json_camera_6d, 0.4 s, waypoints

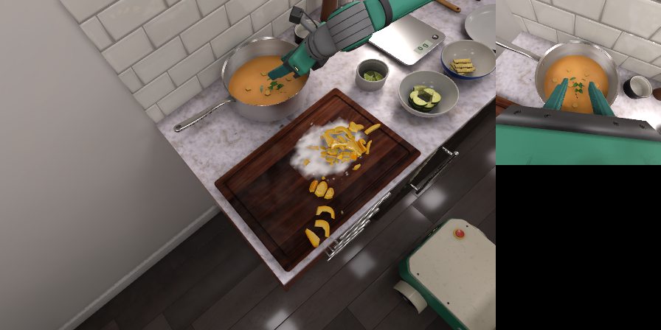R 87 -267 844, -40 -1 92, 60 -76 26, 52. Camera 784, -15 -43 -89
{"arm": {"position": [0.087, -0.267, 0.844], "rotation": [-0.692, -0.654, -0.306, 0.601, -0.757, 0.257], "gripper": 0.052}}

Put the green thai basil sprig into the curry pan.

{"arm": {"position": [0.127, -0.264, 0.758], "rotation": [-0.671, -0.654, -0.351, 0.601, -0.756, 0.259], "gripper": 0.116}}
